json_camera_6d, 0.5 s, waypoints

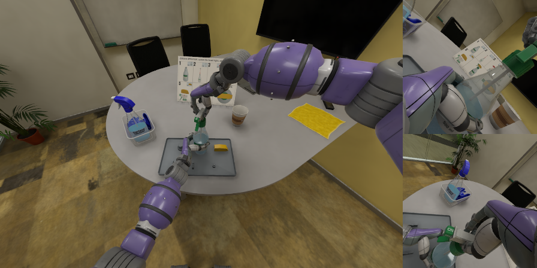R -2 -83 532, 0 67 74, -81 -43 39, 13, tips 15 31 124, 24 57 125, 6 61 125, -10 40 61. L 7 24 658, 82 -31 47, 56 62 -56, 64, tips 15 -10 124, 21 -91 127, 4 -86 125, -12 -89 122. Base. Head 0 48. Camera 589, 0 -67 -74
{"right": {"position": [-0.002, -0.083, 0.532], "rotation": [-0.581, 0.602, -0.547, -0.814, -0.427, 0.395], "gripper": 0.013, "thumb": [0.015, 0.031, 0.124], "index": [0.024, 0.057, 0.125], "middle": [0.006, 0.061, 0.125], "ring": [-0.010, 0.040, 0.061]}, "left": {"position": [0.007, 0.024, 0.658], "rotation": [0.118, -0.720, -0.683, 0.557, 0.618, -0.555], "gripper": 0.064, "thumb": [0.015, -0.010, 0.124], "index": [0.021, -0.091, 0.127], "middle": [0.004, -0.086, 0.125], "ring": [-0.012, -0.089, 0.122]}, "base": [0.000, 0.000, 0.000], "head": [0.000, 0.838]}

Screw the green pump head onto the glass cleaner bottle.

{"right": {"position": [-0.003, -0.084, 0.531], "rotation": [-0.999, 0.024, -0.023, -0.034, -0.739, 0.672], "gripper": 0.000, "thumb": [0.018, 0.054, 0.115], "index": [0.022, 0.045, 0.121], "middle": [0.006, 0.048, 0.119], "ring": [-0.010, 0.041, 0.057]}, "left": {"position": [0.006, 0.024, 0.658], "rotation": [0.116, -0.723, -0.681, 0.559, 0.615, -0.557], "gripper": 0.049, "thumb": [0.017, -0.037, 0.120], "index": [0.021, -0.084, 0.128], "middle": [0.005, -0.074, 0.124], "ring": [-0.012, -0.085, 0.122]}, "base": [0.000, 0.000, 0.000], "head": [0.001, 0.837]}
